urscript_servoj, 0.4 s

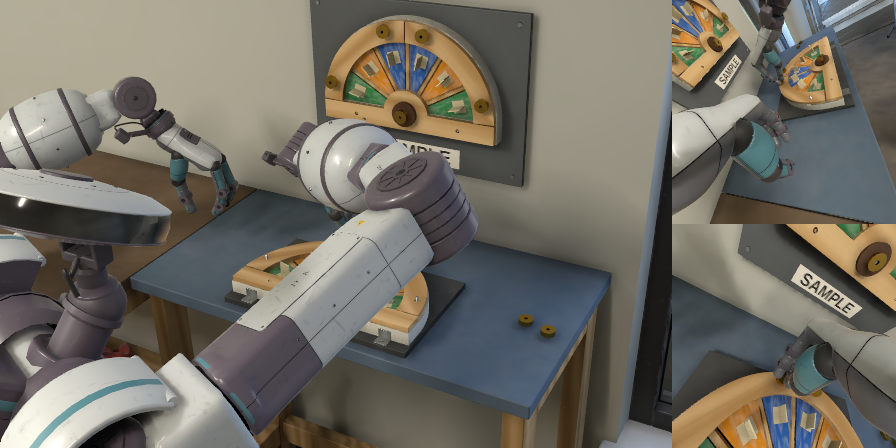R joints 147 0 -107 85 74 -64 81, 781 290 916, 2 2 -100, 98 21 2, 0, tips 8 54 150, 33 59 153, 9 77 155. L joints 147 94 -97 108 110 -70 -29, 601 526 948, 1 1 -100, -74 68 0, 32, tips 22 -32 154, 34 -84 155, 9 -84 155. Torso joints 264. Camera -110 -924 1755, 51 72 -48, 80 -60 -5
servoj([2.5727, 0.0042, -1.8688, 1.4886, 1.2837, -1.1122, 1.4151]) # right
rq_move(255) # right
set_thumb([0.008, 0.054, 0.150]) # right
set_index([0.033, 0.059, 0.153]) # right
set_middle([0.009, 0.077, 0.155]) # right
servoj([2.5672, 1.6443, -1.6871, 1.8923, 1.9201, -1.2256, -0.5103]) # left
rq_move(186) # left
set_thumb([0.022, -0.032, 0.154]) # left
set_index([0.034, -0.084, 0.155]) # left
set_middle([0.009, -0.084, 0.155]) # left
set_torso([0.264])

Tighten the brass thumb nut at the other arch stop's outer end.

servoj([2.5705, -0.0051, -1.8675, 1.4815, 1.2802, -1.1488, 1.4524]) # right
set_thumb([0.024, 0.076, 0.142]) # right
set_index([0.030, 0.052, 0.149]) # right
set_middle([0.008, 0.063, 0.149]) # right
servoj([2.5672, 1.6431, -1.6870, 1.8934, 1.9191, -1.2251, -0.5083]) # left
